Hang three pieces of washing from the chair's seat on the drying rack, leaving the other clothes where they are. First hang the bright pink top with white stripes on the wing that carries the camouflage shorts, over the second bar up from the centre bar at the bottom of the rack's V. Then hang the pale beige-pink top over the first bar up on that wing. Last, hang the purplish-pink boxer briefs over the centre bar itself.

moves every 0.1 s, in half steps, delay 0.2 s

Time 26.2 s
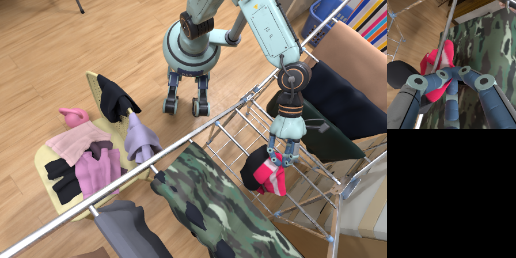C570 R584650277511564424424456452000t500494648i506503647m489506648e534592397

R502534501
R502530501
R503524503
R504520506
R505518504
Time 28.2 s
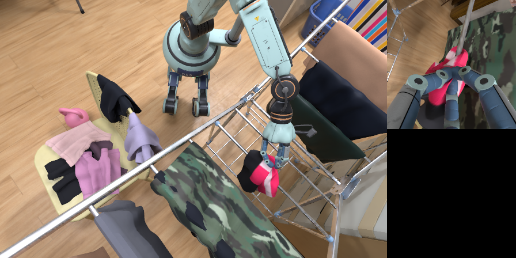C570 R585660278513564424425456450000t500494648i506503647m489506648e534593396

R506448507500484500500
R504448506501486498500
R505454504501486498500
R505458504500488500500
R505462504500490500500
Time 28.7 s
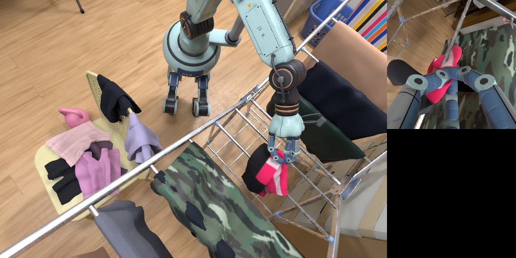C570 R586646279523564427433456440000t500494648i506503647m489506648e531591400

R505464504500490500500
R503466503500490500500
R503470503500492500500
R502482501
R502494501
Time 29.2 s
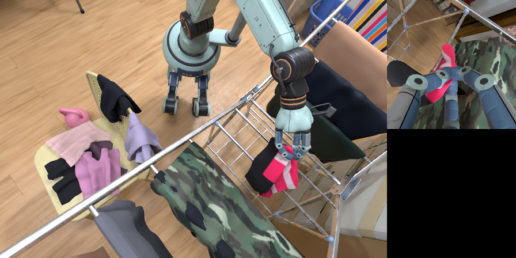C570 R587637280529564429438456435000t500494648i506503647m489506648e530590402

hold
hold
hold
hold
hold
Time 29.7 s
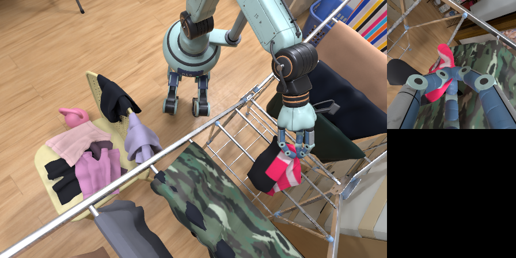C570 R587635281530564430440456434000t500494648i506503647m489506648e530590402

hold
hold
hold
hold
hold
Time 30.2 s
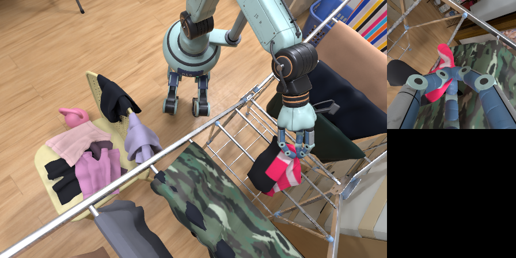C570 R587635281530564430439456434000t500494648i506503647m489506648e530590402

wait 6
R500488500
R500478500
R500482500
hold
hold
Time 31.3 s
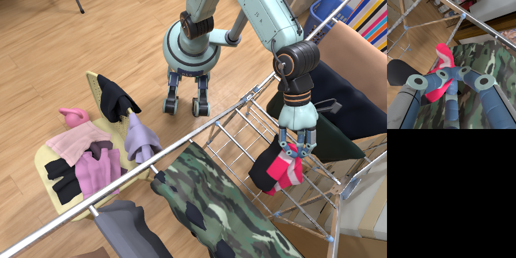C570 R587633281530564430439456434000t500494648i506503647m489506648e530590402

hold
hold
hold
hold
hold
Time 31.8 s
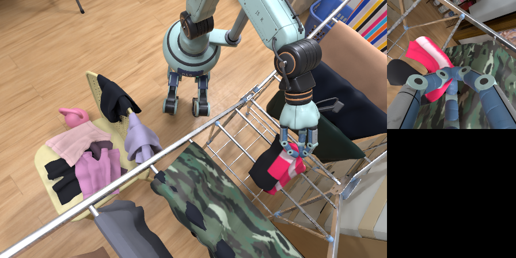C570 R587632280530564430439456434000t500494648i506503647m489506648e530590402

hold
hold
hold
hold
hold
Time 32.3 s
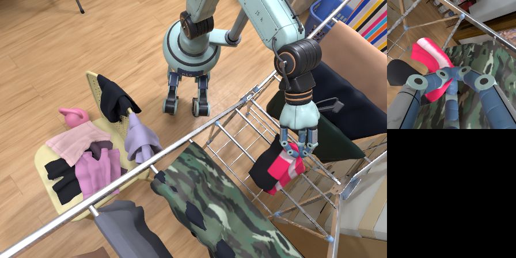C570 R587632280530564430439456434000t500494648i506503647m489506648e530590402

hold
hold
hold
hold
hold
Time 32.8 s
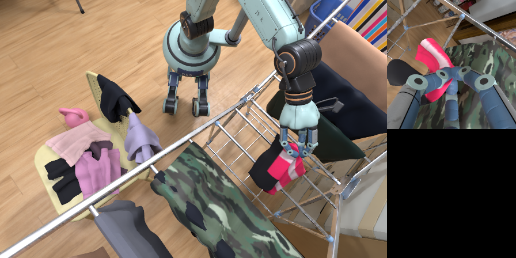C570 R587632280530564430439456434000t500494648i506503647m489506648e530590402

hold
hold
hold
hold
hold
